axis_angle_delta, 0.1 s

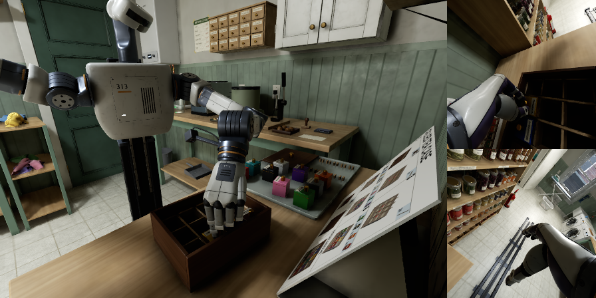R 444 -392 355, 0 0 -100, 42 -91 0, 96, tips 15 -12 123, 21 106 124, 4 106 125, -13 107 122, -28 104 102. L 657 37 84, 1 -4 -100, -72 69 -4, 5, tips 15 -31 125, 16 -58 127, 7 -44 66, -10 -42 59, -22 -41 54. Base. Camera 970 -127 376, -82 48 -32, 51 86 -1

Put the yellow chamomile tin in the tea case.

left position: 0.0 0.2 2.1; gripper: 1.5; thumb: 0.0 0.4 -0.1; index: -0.1 -1.1 -0.1; middle: 0.0 0.0 0.5; ring: 0.0 0.0 0.3; little: 0.1 0.2 0.3
base: 0.0 0.0 0.0
